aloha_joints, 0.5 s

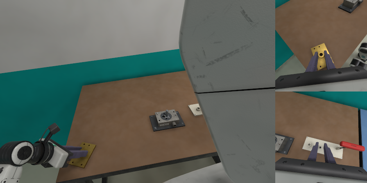R joints 62 66 -53 113 -116 82 41, 535 -334 94, 50 1 -86, 1 -100 0, 24. L joints 7 57 5 113 77 -83 156, 464 333 27, 39 -38 -84, -69 -72 0, 27. Torso joints 255. Base. Camera 76 136 586, 78 -15 -61, -24 -97 -8
[0.128, 0.989, 0.082, 1.968, 1.338, -1.445, 2.722, 0.21, 1.083, 1.159, -0.923, 1.979, -2.018, 1.423, 0.712, 0.19, 0.255, 0.000, 0.000, 0.000]

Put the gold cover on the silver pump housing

[0.223, 1.020, 0.067, 1.984, 1.386, -1.509, 2.773, 0.00, 1.083, 1.159, -0.923, 1.979, -2.018, 1.423, 0.712, 0.19, 0.255, 0.000, 0.000, 0.000]
